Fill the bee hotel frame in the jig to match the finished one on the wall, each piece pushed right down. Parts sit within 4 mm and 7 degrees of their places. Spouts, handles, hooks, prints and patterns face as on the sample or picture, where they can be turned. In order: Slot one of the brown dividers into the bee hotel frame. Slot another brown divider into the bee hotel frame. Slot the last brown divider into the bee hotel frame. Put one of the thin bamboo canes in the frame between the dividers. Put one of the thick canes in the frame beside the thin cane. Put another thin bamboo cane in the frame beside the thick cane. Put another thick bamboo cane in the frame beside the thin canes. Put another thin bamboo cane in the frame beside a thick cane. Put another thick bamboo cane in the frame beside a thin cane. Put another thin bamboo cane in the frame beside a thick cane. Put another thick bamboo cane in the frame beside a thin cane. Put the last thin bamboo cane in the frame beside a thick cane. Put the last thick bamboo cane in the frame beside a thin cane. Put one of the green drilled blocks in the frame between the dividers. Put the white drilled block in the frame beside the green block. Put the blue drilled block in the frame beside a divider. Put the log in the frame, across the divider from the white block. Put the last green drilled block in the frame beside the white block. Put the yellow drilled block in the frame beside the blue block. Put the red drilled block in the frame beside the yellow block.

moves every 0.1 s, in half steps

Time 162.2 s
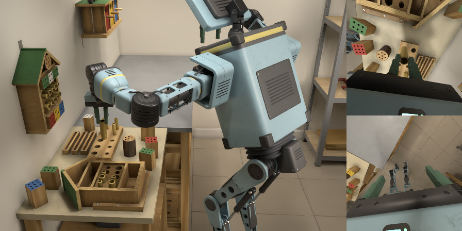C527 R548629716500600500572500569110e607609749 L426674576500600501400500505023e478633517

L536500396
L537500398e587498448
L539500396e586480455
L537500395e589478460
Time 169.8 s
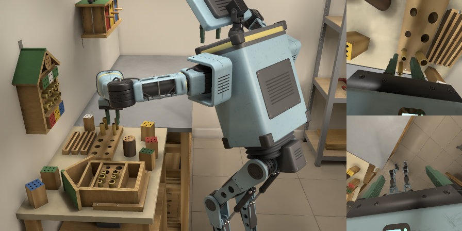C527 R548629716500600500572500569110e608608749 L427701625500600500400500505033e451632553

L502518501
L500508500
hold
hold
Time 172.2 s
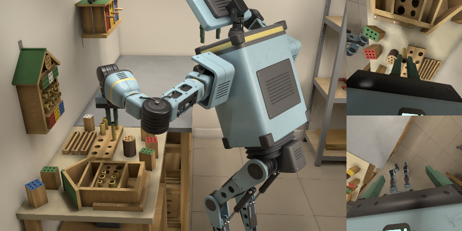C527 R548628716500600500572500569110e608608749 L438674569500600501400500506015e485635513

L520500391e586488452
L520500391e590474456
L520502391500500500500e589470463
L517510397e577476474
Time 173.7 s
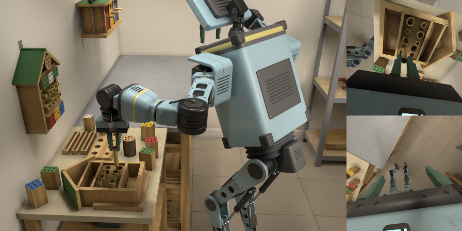C527 R548629716500600500572500569110e608608749 L445680534500600502400500505015e514630501

L500524500
L501532498498500499500e500508500
L501536498497500500500e500510500
L500530500
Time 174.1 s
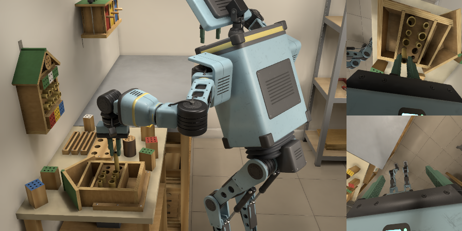C527 R548629716500600500572500569110e608608749 L445686534500600501400500505015e514631501

L500522500
L500512500
hold
hold
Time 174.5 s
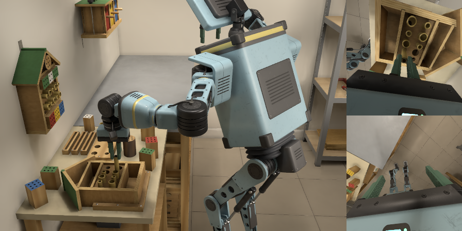C527 R548629716500600500572500569110e608608749 L445690534499600500400499505015e514631501

L500516500
L500532500
L500552500e496512502
L500564500e496518502
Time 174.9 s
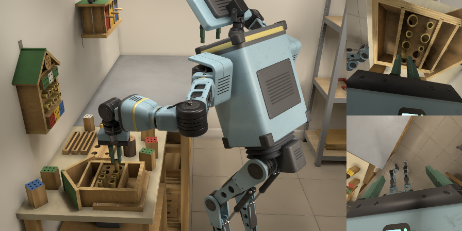C527 R548629716500600500572500569110e608609749 L445695534499600500400499505015e514632501

L500556500
L501536498
L503518500
L503512500
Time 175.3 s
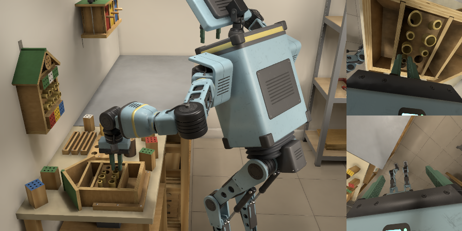C527 R548628716500600500572500569110e607609749 L444702534499600500400499505015e513633501

hold
hold
L500506500
L502502501501500498510
L502502501501500498507
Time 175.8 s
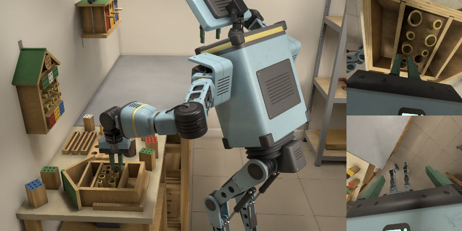C527 R547629716500600500572500569110e607609749 L445702534499600500400499505024e513633501

hold
hold
L500496500
L498486499
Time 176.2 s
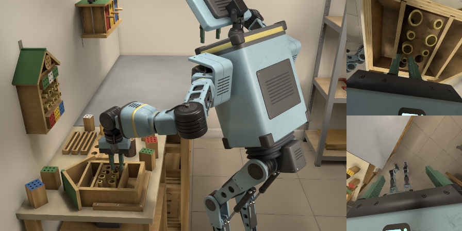C527 R548628716500600500572500569110e608609749 L445702534500600501400500505022e513633501

L497474503
L493460523e487496502
L485454548500500500519e467496508
L476466574e446498514
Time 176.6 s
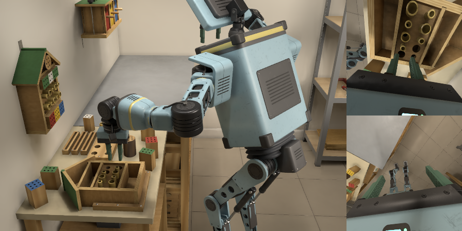C527 R548628716500600500572500569110e608608749 L443694539499600501400499505029e510632502

L470484590e428502523
L465494599e415498532
L467498600e411498540
L468498599e414498545
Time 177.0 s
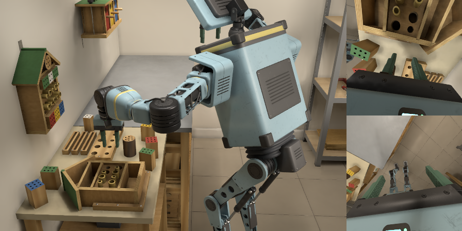C527 R547628716500600500572500569110e608608749 L435692562500600500400500505041e493632508

L468498599e417500550
L470500600
L470498600
L468498599
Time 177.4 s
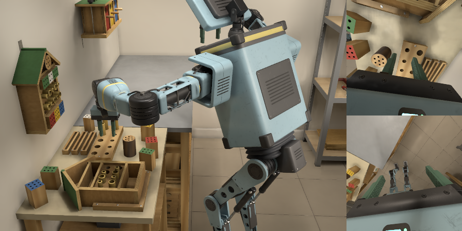C527 R548628716500600500572500569110e608609749 L428691584500600500400500505041e475631520

L467498600
L467498600
L469500597
L469500597
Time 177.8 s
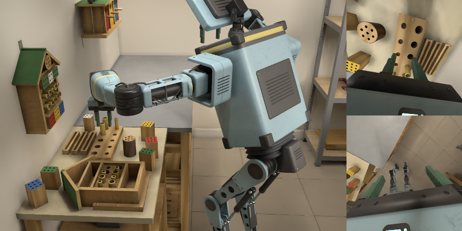C527 R548629716500600500572500569110e608608749 L422691603500600500400500505041e460631536

L469500597e452494587
L470506593e459494588
L473512584e467498582
L482522555
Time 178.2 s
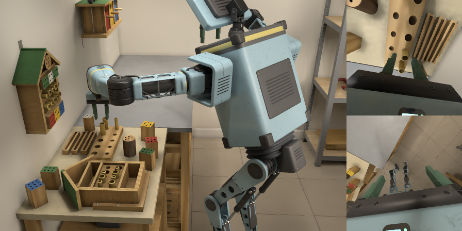C527 R548629716500600500572500569110e608608749 L414693624500600500400500505041e451630555

L491522526
L496514507
L499508502
hold
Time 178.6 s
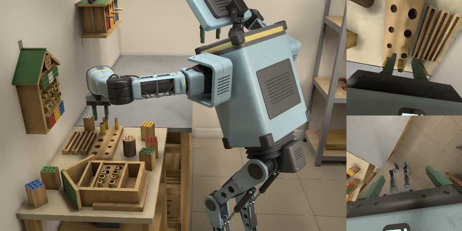C527 R548628716500600500572500569110e608608749 L414696626500600500400500505041e450631559

hold
hold
hold
L500508500
L502516501
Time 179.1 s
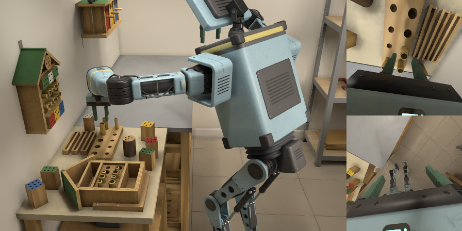C527 R548629716500600500572500569110e608608749 L414697626500600500400500505041e450631559

L502526501
L499530502
L500528500
L500518500
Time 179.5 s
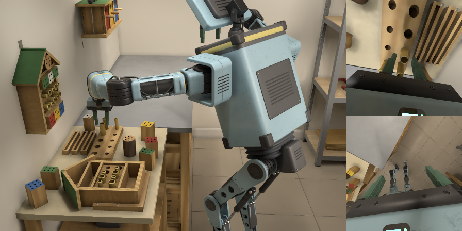C527 R547629716500600500572500569110e608609749 L414703626500600500400500505041e449633560

L500508500
hold
hold
L500500500500500500460
hold
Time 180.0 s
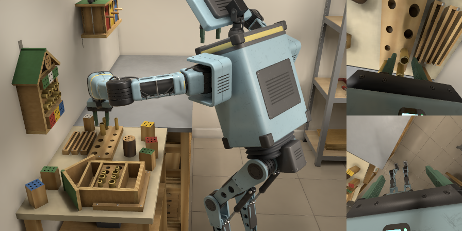C527 R548629716500600500572500569110e608608749 L414703626500600500400500505039e449633560

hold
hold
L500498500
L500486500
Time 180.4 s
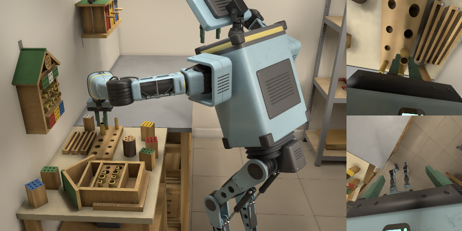C527 R548629716500600500572500569110e608609749 L414703626500600500400500505023e449633560

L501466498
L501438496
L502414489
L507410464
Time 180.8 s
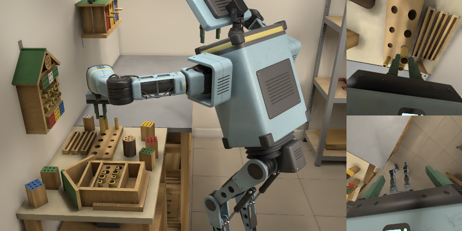C527 R548629716500600500572500569110e608608749 L414691625500600500400500505023e450630557

L512418437
L516438414
L519456401
L520472396
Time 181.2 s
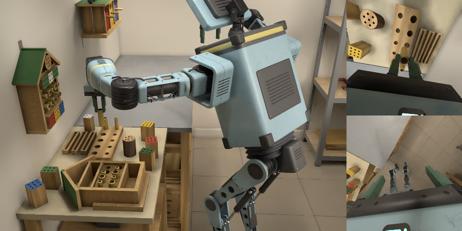C527 R548629716500600500572500569110e608609749 L418677608499600501400499506023e457628542

L523482393
L523488390501498498500
L523494390e562514424
L523498390e566520432
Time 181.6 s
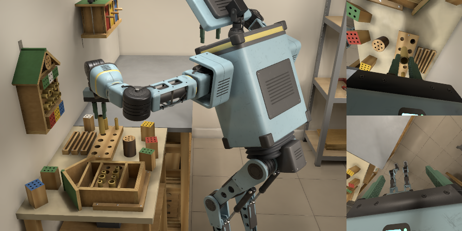C527 R548629716500600500572500569110e608609749 L423674585500600502400500505023e470630524

L524500392e569520438
L523500390e571520442
L523500390e571518450
L523502390e572506456
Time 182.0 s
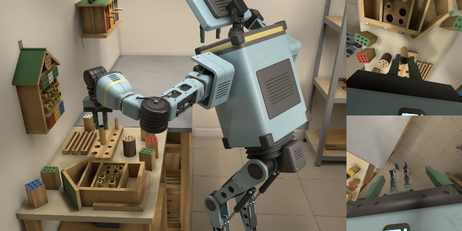C527 R548628716500600500572500569110e608608749 L427674564500600502400500505023e486635512

L523504393e575484459
L520510396e572474465
L520516406
L514522438
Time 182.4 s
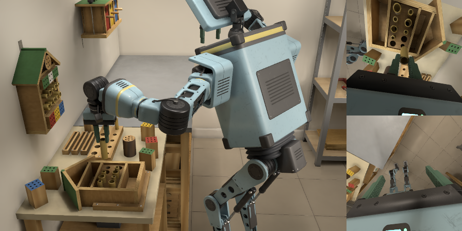C527 R548629716500600500572500569110e607609749 L432676541500600502400500505023e501631504

L506528468
L501520490
L500508497
L500502500
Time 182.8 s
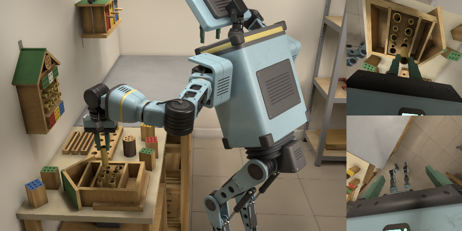C527 R547629716500600500572500569110e607609749 L434680535500600502400500505023e504632503

hold
hold
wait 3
L499512502
L499524502498502499500
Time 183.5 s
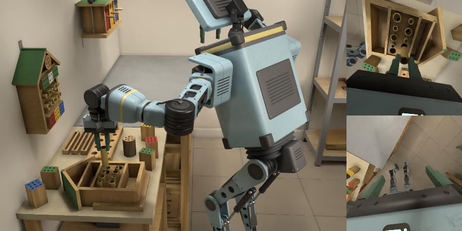C527 R548629716500600500572500569110e607609749 L434681535500600502400500505023e504632503

L500532500496502499500
L500536500e500510500
L501530498
L500522500
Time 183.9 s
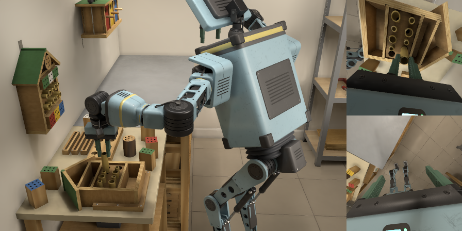C527 R548628716500600500572500569110e607609749 L434688535500600500400500506023e504633504

L500512500
hold
hold
L500516500500500500500
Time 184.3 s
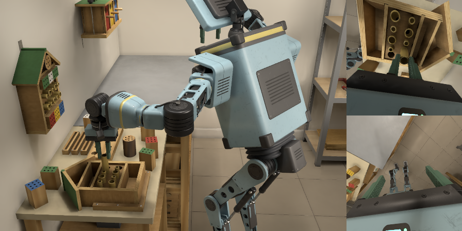C527 R548629716500600500572500569110e607609749 L434689535500600499400500506023e504633504

L500532500
L500552500
L500564500e496510502
L500556500e496512502
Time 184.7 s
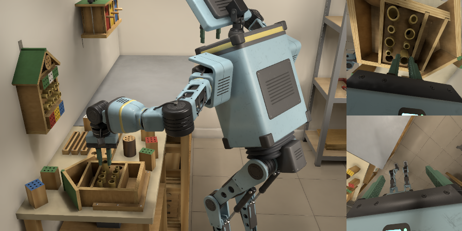C527 R548629716500600500572500569110e607609749 L434697535500600499400500505023e503634504

L503538500
L503520500
hold
hold
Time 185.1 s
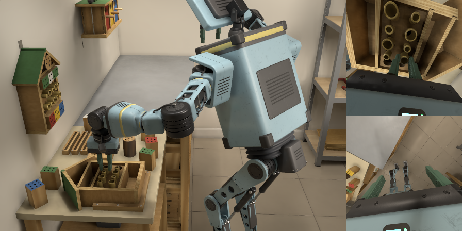C527 R548629716500600500572500569110e608609749 L434703535499600499400499505023e503634504

hold
L502504501
L502502501500500497510
L502502501500500497507
L500500500500500500500
L500498500
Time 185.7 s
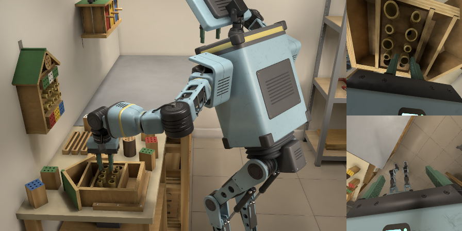C527 R548629716500600500572500569110e608609749 L434703535500600499400500506030e502634504

L500496500
L500486500
L500472506
L499458528
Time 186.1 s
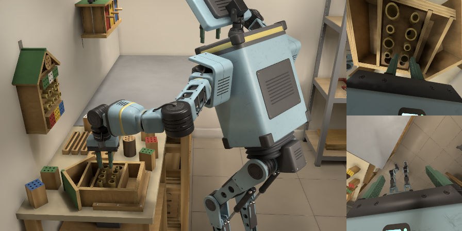C527 R547628716500600500572500569110e608609749 L434700536500600499400500506030e503633504

L497452558500500500503e477500509
L495464585e460504516
L494482605
L493494613
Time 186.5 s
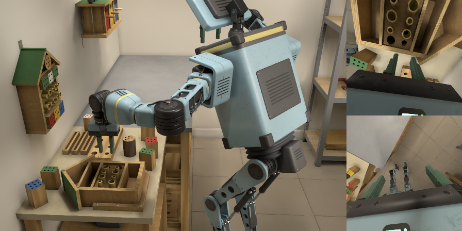C527 R548628716500600500572500569110e607609749 L433692553500600499400500506033e494633507

L495500611
L496500610503500500500
L496498612
L496498612
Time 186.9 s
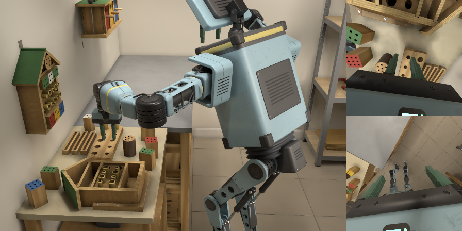C527 R548628716500600500572500569110e607609749 L432692576500600499400500506033e479631516

L496498612
L496500612
L496500610
L496498610
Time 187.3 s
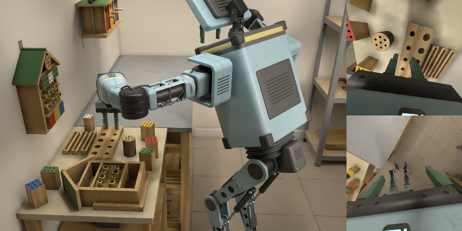C527 R548629716500600500572500569110e607609749 L431691598500600499400500506033e463631532

L496498612e444492584
L496498612e449490593
L495498611502500501500e456490594
L497506605
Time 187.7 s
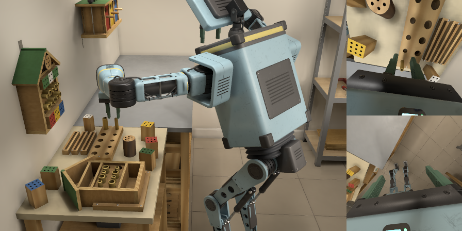C527 R548629716500600500572500569110e607609749 L429691625500600499400500505033e452629552

L496512594
L498520567
L500526534
L499518510
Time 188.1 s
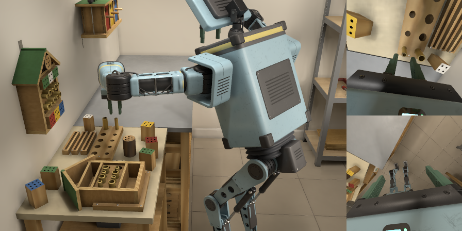C527 R548629716500600500572500569110e607609749 L429695640500600500400500505033e448630566

L500508500
L500502500
hold
hold
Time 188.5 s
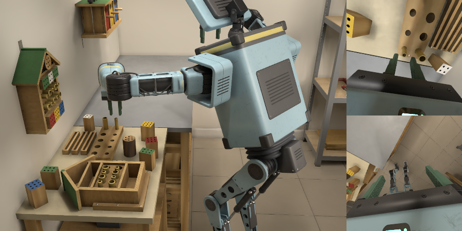C527 R548629716500600500572500569110e607609749 L428696640500600500400500505033e448631566

L498508499
L500516497
L501526496
L503530497
